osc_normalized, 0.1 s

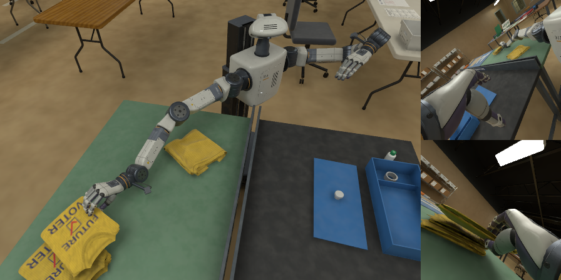R 241 -1066 876, 18 -87 -46, 9 -45 89, 13, tips 15 33 123, 21 60 125, 5 61 124, -12 60 121, -27 60 110. L 450 120 1069, -1 -39 -92, 3 92 -39, 96, tips 15 12 123, 21 -104 125, 4 -107 126, -12 -107 122, -28 -105 102. Camera 908 -1055 1769, -54 44 -71, 64 77 0

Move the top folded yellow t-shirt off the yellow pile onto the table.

[-0.005, 0.030, 0.019, -0.026, -0.006, -0.004, 0.99, 0.000, 0.000, 0.000, 0.000, 0.000, 0.000, 0.000, 0.000, 0.000, 0.000, 0.000, 0.000, -0.001, -0.007, 0.000, 0.000, 0.000, 0.000, 0.000, 0.000, 0.000, -1.00, 0.000, 0.000, 0.000, 0.000, 0.000, 0.000, 0.000, 0.000, 0.000, 0.000, 0.000, 0.000, 0.000, 0.000, 0.000]
